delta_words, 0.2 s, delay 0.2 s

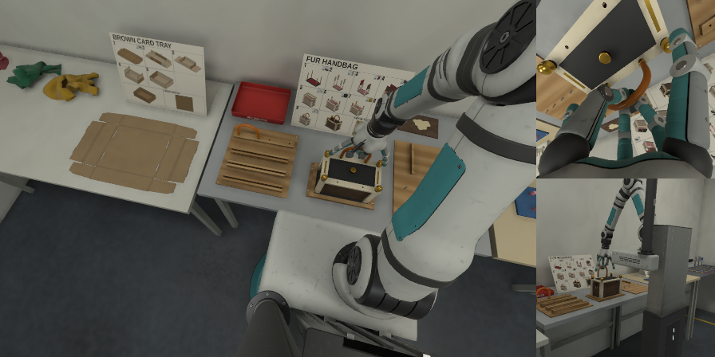R 313 735 419, 2 99 11, 23 -11 97, 0, tips 0 -3 144, 90 -29 145, 6 4 146, -6 4 147, -89 -29 145. Base. Camera 938, 0 92 39, 100 0 0

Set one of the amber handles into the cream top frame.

R down 6 open 27t500525479i500500499m482479479r519478477l500500500
